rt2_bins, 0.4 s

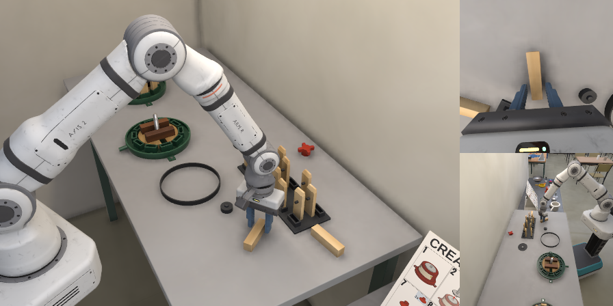R 524 -272 27, 0 0 -100, -19 98 0, 37. Base. Camera -175 -759 896, 62 51 -60, 62 -78 -2

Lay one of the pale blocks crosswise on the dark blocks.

0 128 128 126 128 128 128 222 128 128 128
